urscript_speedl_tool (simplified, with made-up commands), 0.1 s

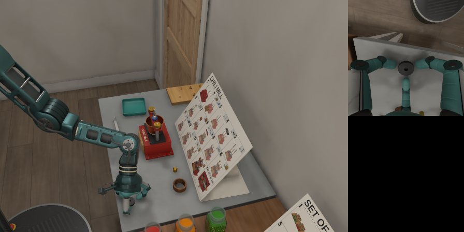R -130 1022 665, 0 100 0, 7 0 100, 45, tips 0 -31 137, 27 15 137, -27 15 137. Base. Camera 1025, 2 67 74, 100 -3 0

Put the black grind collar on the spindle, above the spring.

speedl(in_tool([0.002, 0.003, 0.005, -0.04, -0.01, 0.00]), a=5)
rq_move(176)
set_thumb([0.000, 0.000, 0.000])
set_index([0.000, 0.000, 0.000])
set_middle([0.000, 0.000, 0.000])
set_base([0.000, 0.000, 0.00])
